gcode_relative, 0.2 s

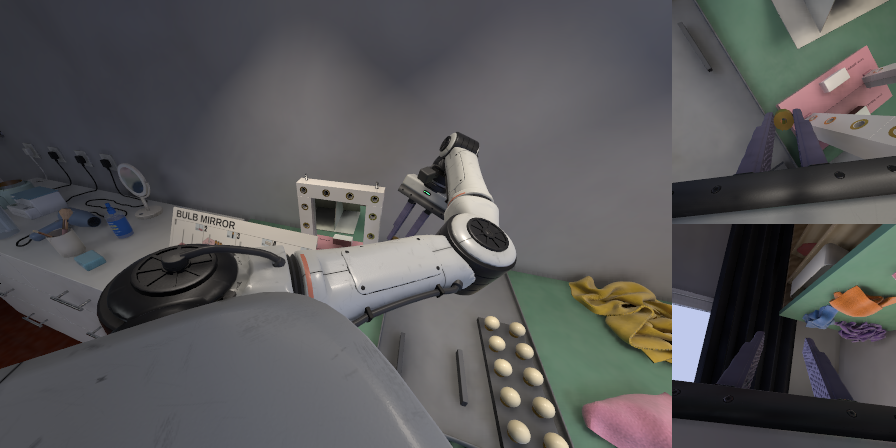R 527 -310 234, 78 -38 -50, 44 90 0, 56. L 471 468 189, -36 14 -92, -38 88 28, 26. Base. Head 65 33. Camera 108 81 568, 35 76 -55, 91 -42 0

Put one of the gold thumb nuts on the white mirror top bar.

T2 G91 G1 X-20.1 Y15.9 Z37.9 A-1.6 B2.2 C4.0 S0.0
